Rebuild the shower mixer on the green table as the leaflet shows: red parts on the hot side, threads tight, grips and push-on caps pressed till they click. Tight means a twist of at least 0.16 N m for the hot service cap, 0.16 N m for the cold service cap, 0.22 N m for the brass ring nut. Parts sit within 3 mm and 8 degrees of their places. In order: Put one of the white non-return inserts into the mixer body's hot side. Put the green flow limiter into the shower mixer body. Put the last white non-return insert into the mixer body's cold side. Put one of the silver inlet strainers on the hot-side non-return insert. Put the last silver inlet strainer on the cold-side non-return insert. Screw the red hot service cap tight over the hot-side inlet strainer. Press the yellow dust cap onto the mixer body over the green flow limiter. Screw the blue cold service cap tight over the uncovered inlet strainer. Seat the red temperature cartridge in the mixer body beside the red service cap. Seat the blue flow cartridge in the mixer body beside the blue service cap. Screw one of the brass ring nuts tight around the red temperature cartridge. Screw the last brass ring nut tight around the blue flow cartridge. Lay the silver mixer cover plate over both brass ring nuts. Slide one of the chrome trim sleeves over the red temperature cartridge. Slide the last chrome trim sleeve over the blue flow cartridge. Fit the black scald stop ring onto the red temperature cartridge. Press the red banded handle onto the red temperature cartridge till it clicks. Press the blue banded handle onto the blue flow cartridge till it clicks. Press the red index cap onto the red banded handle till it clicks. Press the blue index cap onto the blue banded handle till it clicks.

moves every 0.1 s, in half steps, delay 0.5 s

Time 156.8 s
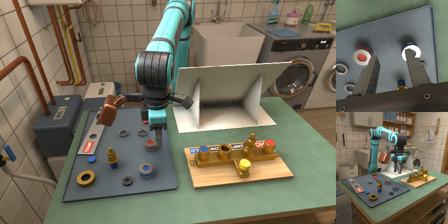C535 R490612371501600500512500401040

R455500498
hold
hold
hold
hold
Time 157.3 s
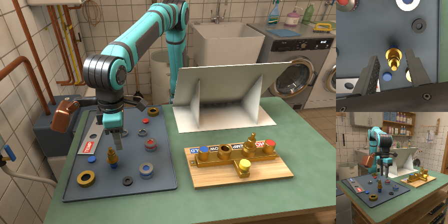C535 R461614369501600500518500402040

hold
hold
R504496502
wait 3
R501514502
R501532502
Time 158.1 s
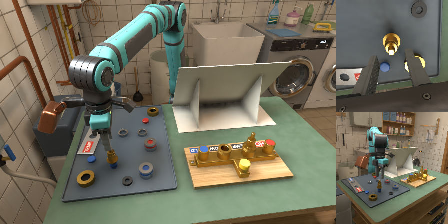C535 R455614368500600500519500402040

R501548502
R502552503
R502550503
R502546503
R501534502
R501522502
